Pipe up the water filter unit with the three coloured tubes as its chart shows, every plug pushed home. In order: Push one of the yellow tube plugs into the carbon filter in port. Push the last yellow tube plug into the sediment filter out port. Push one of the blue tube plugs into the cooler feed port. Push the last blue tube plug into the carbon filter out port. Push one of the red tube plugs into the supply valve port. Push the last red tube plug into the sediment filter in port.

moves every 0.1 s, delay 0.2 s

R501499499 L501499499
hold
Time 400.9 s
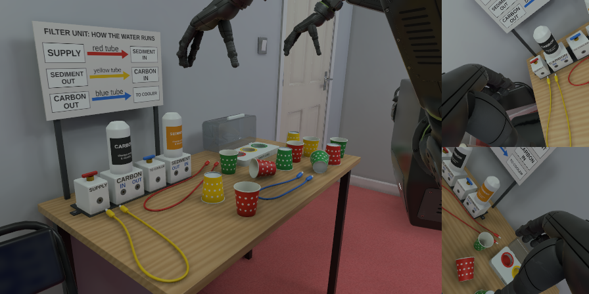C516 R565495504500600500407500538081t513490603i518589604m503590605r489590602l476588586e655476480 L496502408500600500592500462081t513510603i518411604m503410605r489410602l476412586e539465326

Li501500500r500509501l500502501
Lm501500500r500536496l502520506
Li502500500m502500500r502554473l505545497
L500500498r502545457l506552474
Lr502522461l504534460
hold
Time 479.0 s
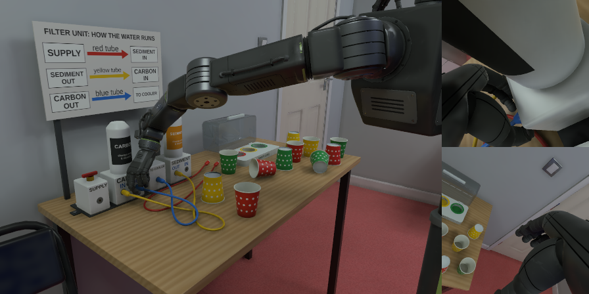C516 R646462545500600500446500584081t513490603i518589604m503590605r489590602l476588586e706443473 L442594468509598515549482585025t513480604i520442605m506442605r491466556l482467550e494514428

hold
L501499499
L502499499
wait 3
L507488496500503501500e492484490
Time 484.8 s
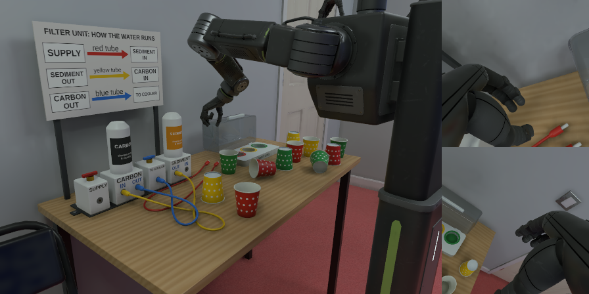C516 R608462576500600499434500575081t513490603i518589604m503590605r489590602l476588586e679444513 L493561550500599513596503474024t513479604i520442605m506442605r492466556l482467550e494485472

hold
hold
hold
hold
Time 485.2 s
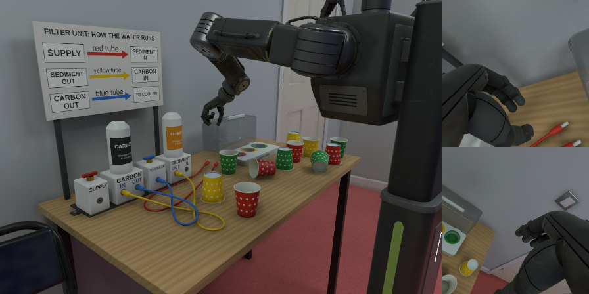C516 R608462575500600500434500575081t513490603i518589604m503590605r489590602l476588586e679443513 L494561549500599513596503474024t513479604i520442605m506442605r492466556l482467550e494486472

L494520495
R500499498 L486542494
Re498499502 L480561494e495549498
L480564494e495557494
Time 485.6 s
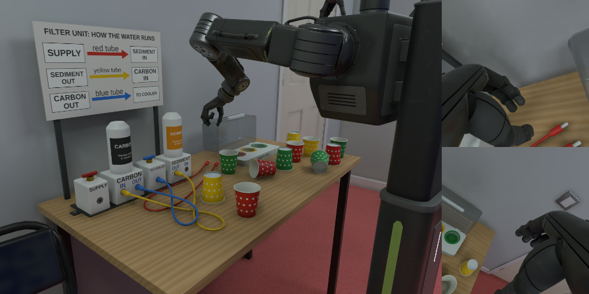C516 R609462575500600500434500575081t513490603i518589604m503590605r489590602l476588586e679443513 L493563549500599513596503474024t513479604i520442605m506442605r492466556l482467550e494489472

L483563494e499557494
L487557493e503554495
L493540495e504539495
hold
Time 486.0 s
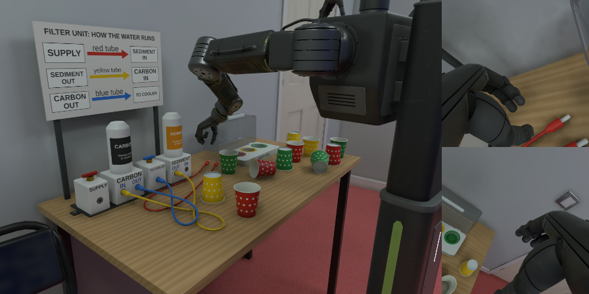C516 R608462575500600500434500575081t513490603i518589604m503590605r489590602l476588586e679443513 L487584548501599512596503474024t513479604i520442605m506442605r492466556l482467550e493507471

L499507498
hold
hold
hold
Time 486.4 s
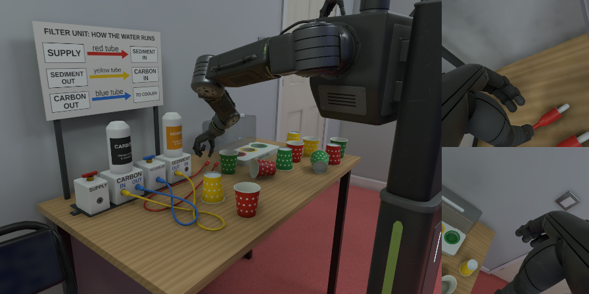C516 R608462575500600500434500575081t513490603i518589604m503590605r489590602l476588586e679443513 L486592547500599512596503473024t513479604i520442605m506442605r492466556l482467550e494512470

L502507505502501500500
L504515511504503500500
L504522513504503500500
L503523510504502500500
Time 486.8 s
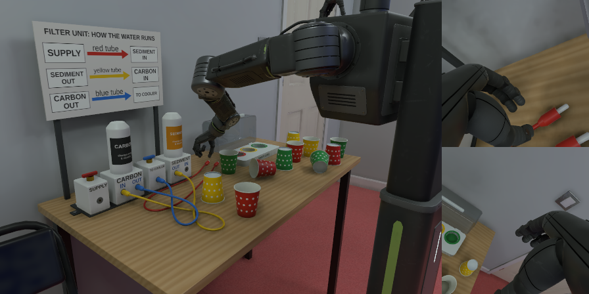C516 R608462575500600500434500575081t513490603i518589604m503590605r489590602l476588586e679443513 L486594549500599514596503473024t513479604i520442605m506442605r492466556l482467550e495514471

L502520505
L501516502
hold
L500505499
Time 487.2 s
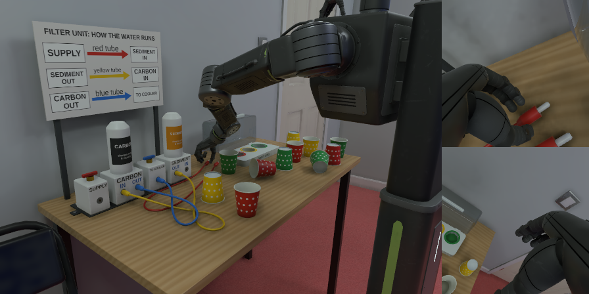C516 R608462575500600500434500575081t513490603i518589604m503590605r489590602l476588586e679443513 L487601552501599517596504471024t513479604i520442605m506442605r492466556l482467550e499520472

hold
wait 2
Lt500496500i500505500m500505500
hold
Li500506500
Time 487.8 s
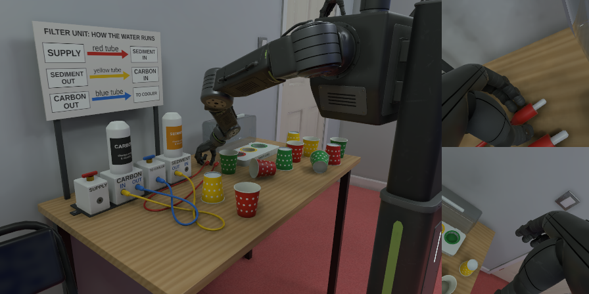C516 R608462575500600500434500575081t513490603i518589604m503590605r489590602l476588586e679443513 L487602552501598517596505471024t513479604i520443605m506442605r492466556l482467550e500521472

Lt500497500i500506500m500505500
Lt499497500i500506500m500505500
Li500506500
Lt500501500i500501499m499505500
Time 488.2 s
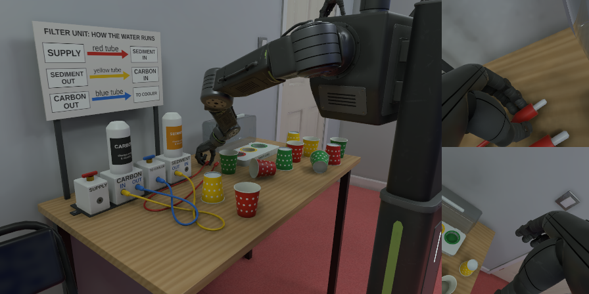C516 R608462575500600500434500575081t513490603i518589604m503590605r489590602l476588586e679443513 L487602552500598517596505471014t513475604i520449606m506447605r492466556l482467550e500521472

Lm499505500
Lt500501500m500505500
Lt500495499i499503499m500501499
Lt501485496i498508498m500503498r500500498l500500498
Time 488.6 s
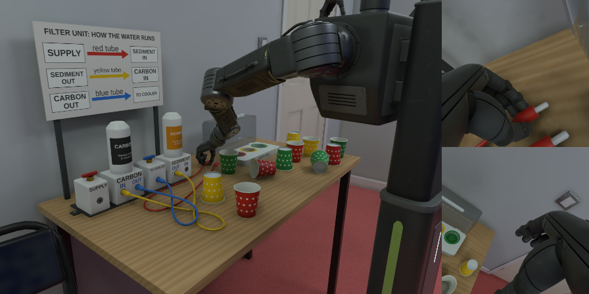C516 R608462575500600500434500575081t513490603i518589604m503590605r489590602l476588586e679443513 L487602552500598517596505471013t513477605i520451605m505452605r492466556l482467550e500521472

Lt502478493i498511497m499507496l501500498
Lt502477492i498512496m499509496r500500497
Lm499510495l501500498
Li497512495r500500498
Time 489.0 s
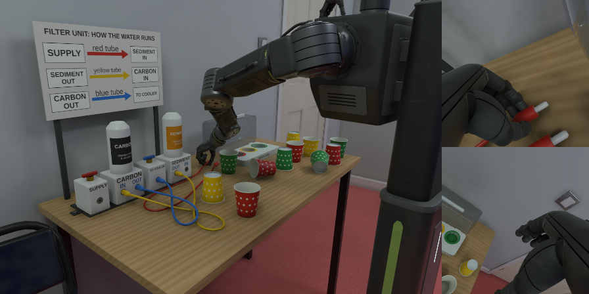C516 R608462575500600500434500575081t513490603i518589604m503590605r489590602l476588586e679443513 L487602552501598517596505471009t512474604i520452606m505452605r492466554l482467548e500521472

Lr500500498l500500498
Lr500500498l500500498
hold
L501498498i499513495r500500498l500499498
